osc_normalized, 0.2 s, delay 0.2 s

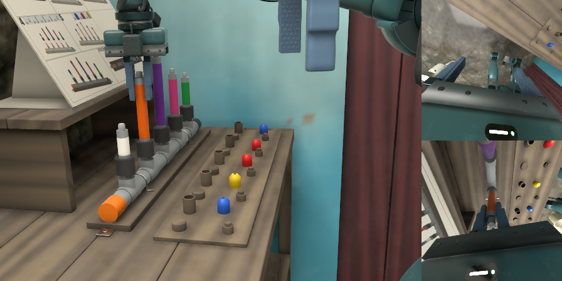R 575 -259 192, 0 0 -100, -100 7 0, 19. L 368 225 321, 0 0 -100, 0 -100 0, 110. Base. Camera 453 629 365, -1 -96 -29, -100 2 -4

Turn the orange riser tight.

[-0.003, 0.001, 0.000, 0.000, 0.000, -0.010, 1.00, 0.000, 0.000, 0.000, 0.000, 0.000, 0.000, -1.00, 0.000, 0.000, 0.000]
